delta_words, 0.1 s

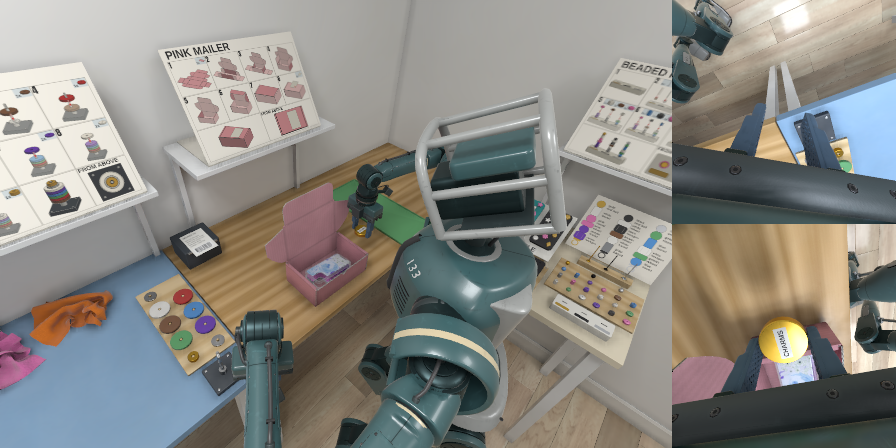R 126 745 854, -1 100 0, 70 0 -72, 50. L -114 719 328, -8 100 3, -98 -7 -19, 40. Base. Camera 1663, 3 65 76, 100 -5 0

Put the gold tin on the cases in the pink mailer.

R left 51 down 2 near 51 tipaway 0 close 6 L right 0 B500500500
